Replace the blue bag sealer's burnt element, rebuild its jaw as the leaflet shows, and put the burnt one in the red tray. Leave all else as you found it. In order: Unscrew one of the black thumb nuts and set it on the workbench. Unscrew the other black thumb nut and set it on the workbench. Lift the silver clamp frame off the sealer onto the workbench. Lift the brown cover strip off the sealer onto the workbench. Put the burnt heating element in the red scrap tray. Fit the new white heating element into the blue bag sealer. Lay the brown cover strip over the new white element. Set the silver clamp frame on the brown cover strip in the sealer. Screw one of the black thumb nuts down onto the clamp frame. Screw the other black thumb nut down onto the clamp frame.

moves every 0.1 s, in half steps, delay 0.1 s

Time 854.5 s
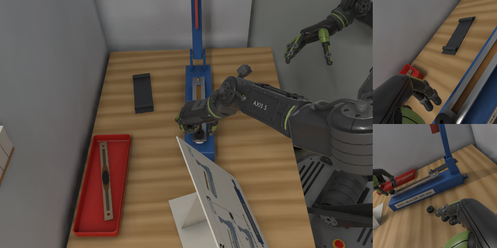C551 R583678451476547415406511532096t515488623i521606624m504606625r487607622l472604602e682695490 L499684394500600499590500457049t518486624i524421625m506422625r491460561l478461556e559604325

L501478502r500500502l500500502
Lt499498500r500500502l500500502
Lr500500502
hold
L505500504500498500500i500499500m500499500r500500502
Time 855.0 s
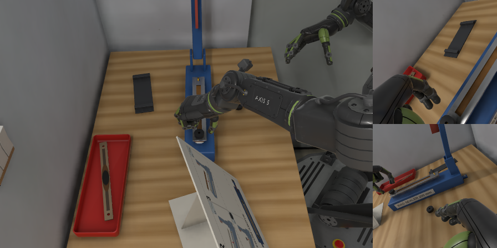C551 R583678452476547415406511532096t515488623i521606624m504606625r487607622l472604602e682695490 L499681394500600499590500457051t515486624i524421625m506420625r491461564l478461559e560601325

L529508533500490500500
L557520568500480500500r499499501
L567524585500476500500
L568522587500474500500
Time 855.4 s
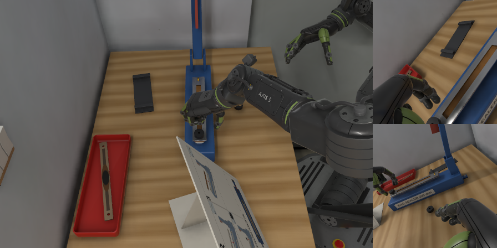C551 R583678451476547415406511532096t515488623i521606624m504606625r487607622l472604602e682695490 L505683400501600500593499464052t515486624i524420625m506420625r490460566l478461559e557608326

L569522588500474500500
L568524587498474501500
L569524586498474501500
L568526584500476500500
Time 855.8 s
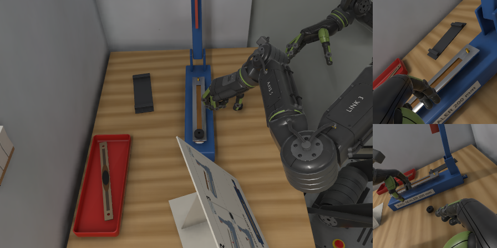C551 R583678452476547415406511532096t515488623i521606624m504606625r487607622l472604602e682695490 L519689419500600501599500483052t515486624i524420625m506420625r490460566l478461559e548640338

L555540566500482500500
L536552543498488501500
L520538520498494501500
L509514506
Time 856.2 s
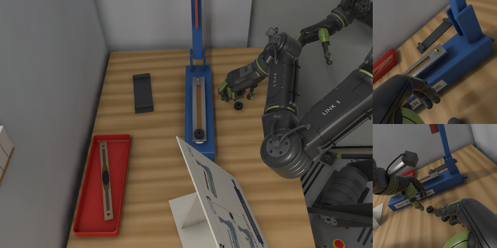C551 R583678452476547415406511532096t515488623i521606624m504606625r487607622l472604602e682695490 L530698433500600501600500497052t515486624i524420625m506420625r490460566l478461559e547661357

hold
hold
hold
hold
L500498500
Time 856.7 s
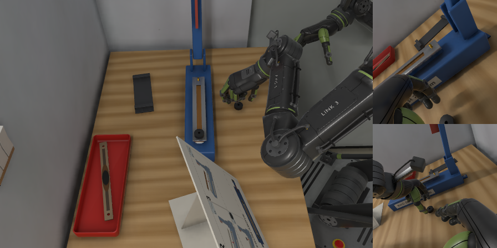C551 R583678452476547415406511532096t515488623i521606624m504606625r487607622l472604602e682695490 L531700434500600501600500498052t515486624i524420625m506420625r490460566l478461559e548663358

hold
L502498499
L502498499
hold
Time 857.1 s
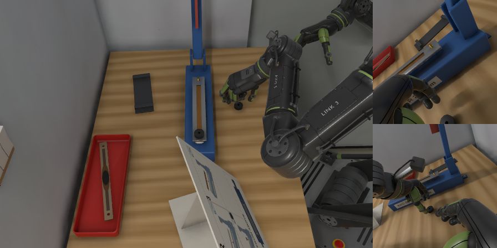C551 R583678452476547415406511532096t515488623i521606624m504606625r487607622l472604602e682695490 L531700434500600500600500498052t515486624i524420625m506420625r490460566l478461559e548663358

hold
L501516502500498500500t500495500i500505500m500505500
L501532502499498498500
L501534502t500495500i500505500m500505500
L501524502t500496500i500505500m500505500
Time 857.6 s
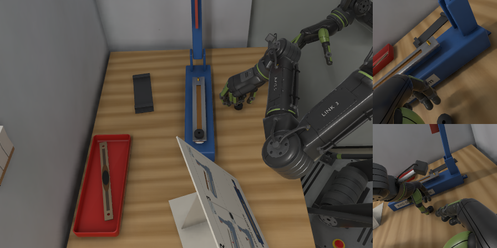C551 R583678452476547415406511532096t515488623i521606624m504606625r487607622l472604602e682695490 L531703434501600500600499499045t515483624i524423625m506423625r490460566l478461559e549664358

L503514500t500497500i500505500m500505500
L503506500t500497500i500505500m500505500
Lt500497500i500505500m500505500
Lt500496500i500505500m500505500
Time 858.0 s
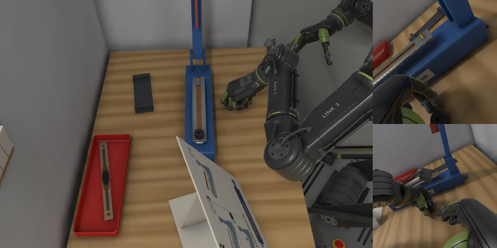C551 R583678452476547415406511532096t515488623i521606624m504606625r487607622l472604602e682695490 L531707434501600500600499499035t515479624i524429625m506429625r490460566l478461559e550665357

Li500505500m500505500
Lt500496500i500505500m500505500
Lt500496500i500505500m500505500
Lt499496500i500505500m500505500
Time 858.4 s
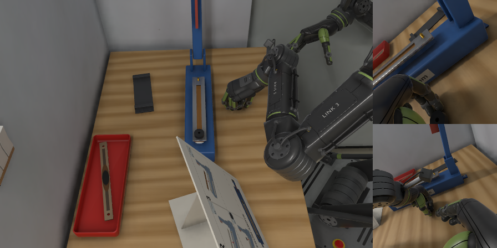C551 R583678452476547415406511532096t515488623i521606624m504606625r487607622l472604602e682695490 L531707434501600500600499499026t516476624i524435625m506435625r490460566l478461559e550665357

Lt499501500i500501500m500505500
Lt500498500i500501500m500501500
Lt501493499i499503499m500502499r500500499l501500499
Lt501487497i499505498m500503497r500500497l501500497
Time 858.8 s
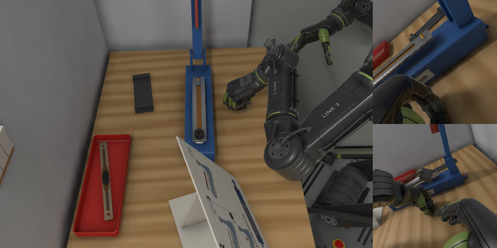C551 R583678452476547415406511532096t515488623i521606624m504606625r487607622l472604602e682695490 L531707434501600500600499499023t515476625i524437626m506439626r490460566l478461559e550665357

L501494502t501491498i499504499m500503498
L492468506500498500500t501490498i499506499m500505499r500500497
L478440511500496500500t501491498m500505499r500500497l501499498
L455432523498490501500l501499498e470482537
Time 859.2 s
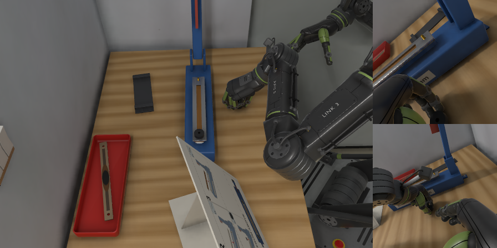C551 R583678452476547415406511532096t515488623i521606624m504606625r487607622l472604602e682695490 L530705434501600500600499499020t515473624i524437626m506438625r490460563l479461557e549665358

L433438534498486501500r500500497l501499498
L422442539500484500500t501490498r500499497l500500498
L421444538500484500500l500500498
L421444538501484502500m500505498r500499497l500500498
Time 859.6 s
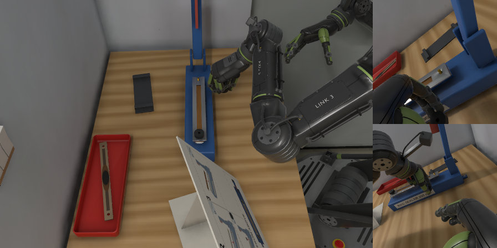C551 R583678452476547415406511532096t515488623i521606624m504606625r487607622l472604602e682695490 L517692440501600500600499509020t515473624i524438626m506439626r490460560l479460554e543661368

L425452537500486503500t501489498i499506498l500499498
L447478526500490503500t501488497i499507498r500499498
L473504514501494502500t501487497m500506498
L491510504r500499499l500499499
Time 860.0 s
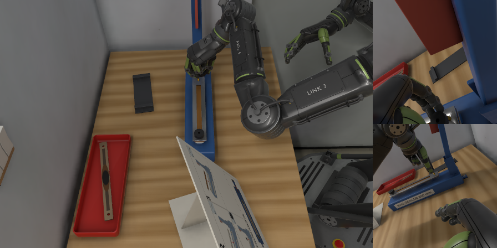C551 R583678452476547415406511533096t515488623i521606624m504606625r487607622l472604602e682695490 L501683448501600500598499519020t515473625i524438626m506439626r490459557l478459552e538658380

L498504501r500498499
hold
hold
L503500500
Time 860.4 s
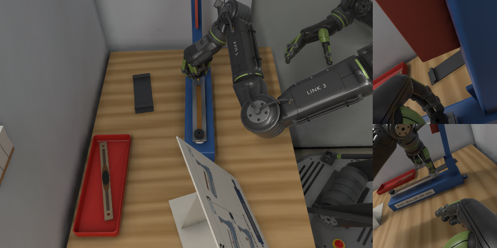C551 R583678452476547415406511532096t515488623i521606624m504606625r487607622l472604602e682695490 L499685448501600500598499520020t515473625i524438626m507439626r490457556l478458551e538658381

L504502499
L504506499
L503508500
L503508500
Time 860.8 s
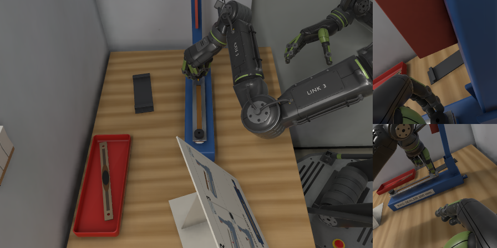C551 R583678452476547415406511532096t515488623i521606624m504606625r487607622l472604602e682695490 L500686448501600500598499520020t515473625i524438626m507439626r490457556l478458551e539659381

L503508500
L503506500
L503502500500508500500
L504502502500546500500e496484454
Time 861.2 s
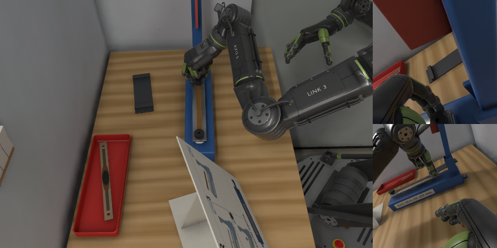C551 R583678452476547415406511532096t515488623i521606624m504606625r487607622l472604602e682695490 L500688448500600500598500520020t515473625i524438626m507439626r490457556l478458551e539659380

L504502502500588500500
L504502499500610500500t503487497m499506497
L504502499500612500500
L507502500500606500500
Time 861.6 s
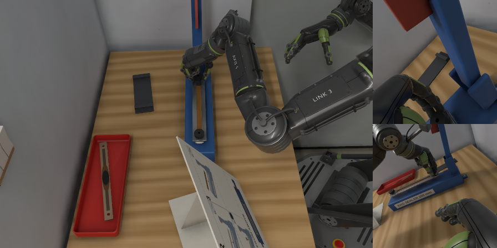C551 R583678452476547415406511532096t515488623i521606624m504606625r487607622l472604602e682695490 L499688448500600500594500467020t515473625i524438626m506439626r490457556l478458551e539654367

L507502500502600499500e498458457
L504500499503572500500
L504500499503534500500
hold
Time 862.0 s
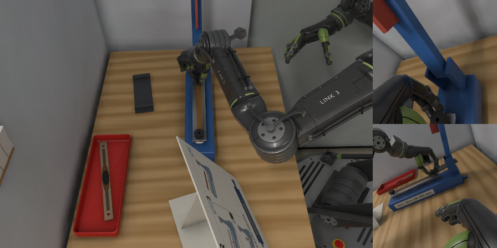C551 R583678452476547415406511532096t515488623i521606624m504606625r487607622l472604602e682695490 L499688448500600500552500415019t517472625i524437626m506439625r490457556l478458551e539647357

Lt500488497i499508497
Lt500489497m500505498
Lt500495499i500504499m500502499
Lt501500500i500500501m500499500
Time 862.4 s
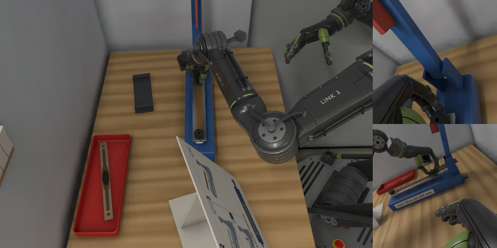C551 R583678452476547415406511532096t515488623i521606624m504606625r487607622l472604602e682695490 L499688448500600501549501413019t516472624i524437626m506439625r490457556l478458551e539646357

Lt501502500i500497500m500498500
Lt500504500i499496500m500496500
Lt500511500i500487499m500487500r500502502l500501502
Lt499515500i500481499m500478499r500501504l500501503
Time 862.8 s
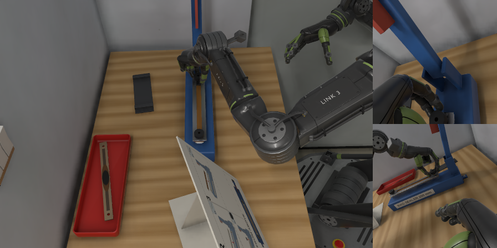C551 R583678452476547415406511532096t515488623i521606624m504606625r487607622l472604602e682695490 L500688448500600501549500413026t516475625i524433626m506435625r490457556l478458551e539646357

Lt499511499i500486499m501483499r500502507l501502506
Lt499505500i500494500m501492500l500501504
Lm501500500
Li500501500r500500502l500500502
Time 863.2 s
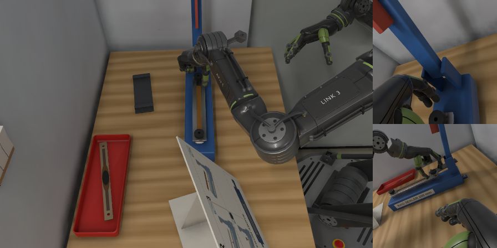C551 R583678452476547415406511532096t515488623i521606624m504606625r487607622l472604602e682695490 L500688448500600501549500413055t515488624i524418626m506417625r490459563l478460556e539646357

Lr500500502
hold
Lr500500502l500500501
hold
L504498499498500501500r500501501l501500501
L503498498l501501501
L500498497498490501500
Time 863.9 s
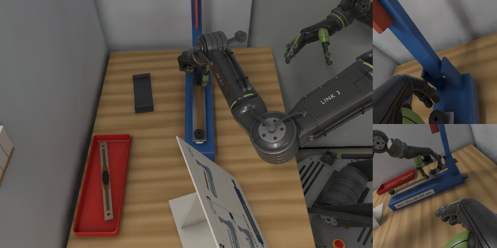C551 R583678452476547415406511532096t515488623i521606624m504606625r487607622l472604602e682695490 L500688448500600500549500413054t515488625i524419625m507418625r490460566l479460559e539646357

L496498495500474500500
L493498497500464500500
L488496504500462500500
L484496509500462500500
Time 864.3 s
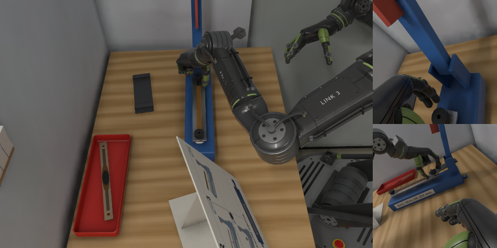C551 R583678452476547415406511532096t515488623i521606624m504606625r487607622l472604602e682695490 L498689447500600500565500424054t515488625i524419625m507418625r490460566l479461559e539647357

L484496512498462501500
L480496510498462501500
L475498503500464500500
L474496502501472502500
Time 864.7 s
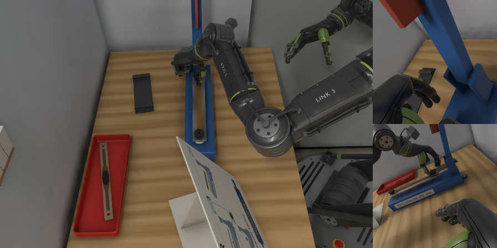C551 R583678452476547415406511532096t515488623i521606624m504606625r487607622l472604602e682695490 L494689449501600499584499445057t515491625i524419625m507418625r490460566l479461559e538650363

L477496506500482503500
L485496516500490503500t502493499
L492496523t504491499
L504496526t506491500
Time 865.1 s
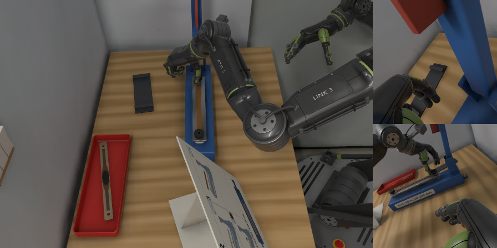C551 R583678451476547415406511532096t515488623i521606624m504606625r487607622l472604602e682695490 L489689450500600499590500457059t509492624i524419625m507418625r490460566l479461559e537651368

L516496528t509492500
L525496524t512495501
L532498517t514501501e498500504
L532502504t512508502
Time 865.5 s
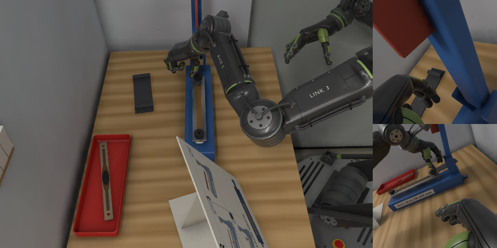C551 R583678452476547415406511532096t515488623i521606624m504606625r487607622l472604602e682695490 L490688454499600500590501456042t512475622i524419625m507418625r490460566l479461559e537652371

L530504490499500498500t508513502
L520504480t502514501
L512502476t497513501
L502500476t494509500
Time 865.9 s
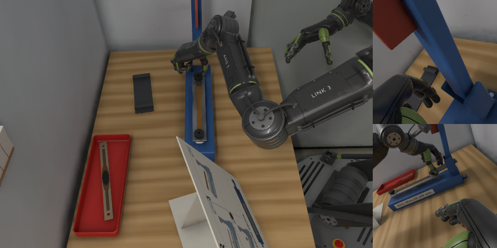C551 R583678452476547415406511532096t515488623i521606624m504606625r487607622l472604602e682695490 L495688453500600499590500457053t524487624i524419625m507418625r490460566l479461559e537652369

L492498479t493505500
L487498485t493501500
L481498491t493497500
L481498501t495495500
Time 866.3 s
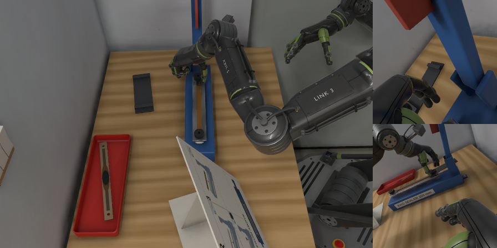C551 R583678452476547415406511532096t515488623i521606624m504606625r487607622l472604602e682695490 L493689448500600499590500457062t517495624i524419625m507418625r490460566l479461559e538651366

L483496510t497493500
L489496518t499492500
L495496524t502492500
L504496526t505491500
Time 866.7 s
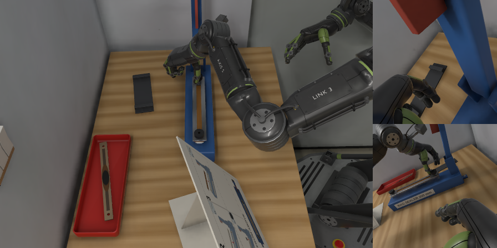C551 R583678451476547415406511532096t515488623i521606624m504606625r487607622l472604602e681695490 L489689450500600499590499456060t508493624i524419625m507418625r490460566l479461559e537651368

L514496527t508491501
L524498522t511494501
L532500517t514498501
L535502507t514505502
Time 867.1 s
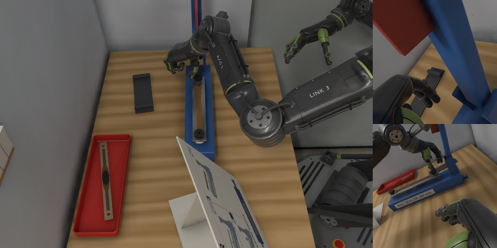C551 R583678452476547415406511532096t515488623i521606624m504606625r487607622l472604602e682695490 L490688454500600499590500456043t508476623i524419625m507418625r490460566l479461559e536652371

L534504495t513512502
L526504481t507517502
L513502473t501516501
L501500474t496512500
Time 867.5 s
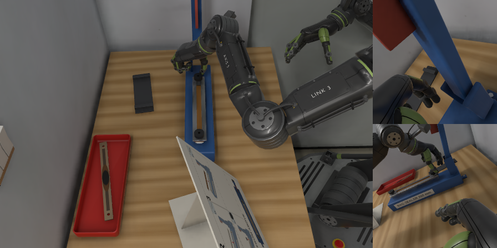C551 R583678452476547415406511533096t515488623i521606624m504606625r487607622l472604602e682695490 L495688453500600499590500456051t525485625i524419625m507418625r490460566l479461559e537652370

L492500479t494507500
L485500486t493503500
L483498493t493499500
L481496501t493495500
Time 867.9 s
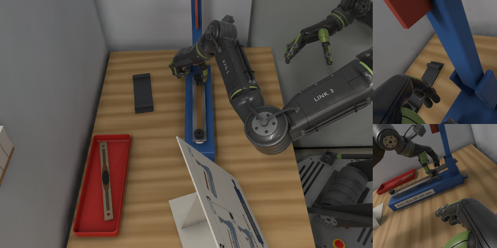C551 R583678452476547415406511532096t515488623i521606624m504606625r487607622l472604602e682695490 L493689449500600499590499456063t519497625i524419625m507418625r490460566l479461559e538652366

L483496510t495493500
L487496517t497490500
L495496524t500489500
L499496523t503488500
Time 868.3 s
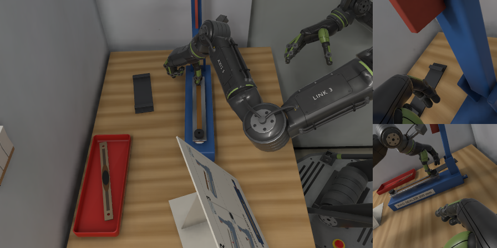C551 R583678451476547415406511532096t515488623i521606624m504606625r487607622l472604602e681695490 L489689450500600499590499456062t509495624i524419625m507418625r490460566l479461559e537652368

Lt508489500
Lt510491500
Lt511495500
L509498506t510499501
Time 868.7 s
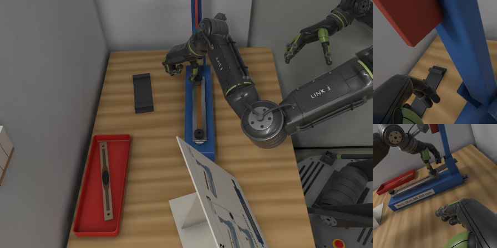C551 R583678452476547415406511532096t515488623i521606624m504606625r487607622l472604602e682695490 L488689452500600499590500456049t510482623i524419625m507418625r490460566l479461559e537652370

Lt509502501
Lt508505501
Lt507507501
L515500511t506509501
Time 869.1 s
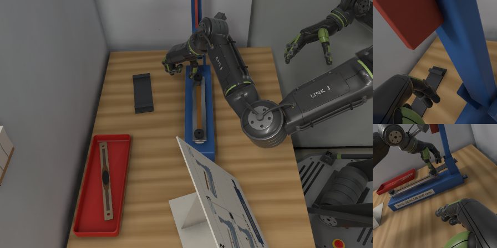C551 R583678452476547415406511532096t515488623i521606624m504606625r487607622l472604602e682695490 L488688452500600499590500456046t516479624i524419625m507418625r490460566l479461559e536652370

L522500516t505511501
L529502516t505513501
L533502508t504515501
L532504497t501517501
